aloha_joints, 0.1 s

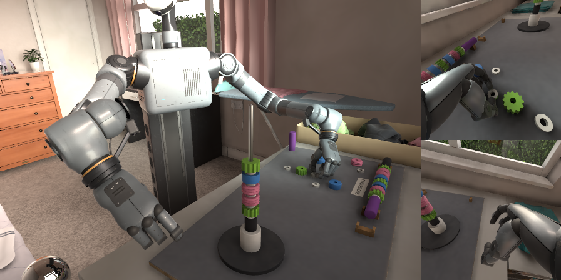R joints 54 39 -18 58 69 -74 7, 738 -278 172, -16 39 -91, 98 18 -9, 30, tips 17 14 108, 27 78 109, 6 44 74, -13 40 67. L joints 2 49 -3 101 73 -65 1, 520 342 16, -19 -37 -91, -96 26 9, 8, tips 17 -28 108, 25 -61 109, 6 -44 71, -13 -40 63. Torso joints 610. Base. Camera 1146 -368 489, -85 40 -34, 44 89 -5
[0.027, 0.856, -0.052, 1.754, 1.280, -1.140, 0.009, 0.09, 0.017, -0.028, 0.108, 0.025, -0.061, 0.109, 0.006, -0.044, 0.071, -0.013, -0.040, 0.063, 0.935, 0.688, -0.320, 1.020, 1.196, -1.284, 0.119, 0.31, 0.017, 0.014, 0.108, 0.027, 0.078, 0.109, 0.006, 0.044, 0.074, -0.013, 0.040, 0.067, 0.610, 0.000, 0.000, 0.000]

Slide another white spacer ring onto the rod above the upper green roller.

[0.027, 0.873, -0.032, 1.784, 1.290, -1.163, 0.033, 0.00, 0.018, -0.034, 0.105, 0.025, -0.055, 0.107, 0.006, -0.044, 0.069, -0.013, -0.040, 0.061, 0.934, 0.688, -0.319, 1.022, 1.196, -1.284, 0.120, 0.31, 0.017, 0.014, 0.108, 0.026, 0.078, 0.109, 0.006, 0.044, 0.074, -0.013, 0.040, 0.067, 0.610, 0.000, 0.000, 0.000]
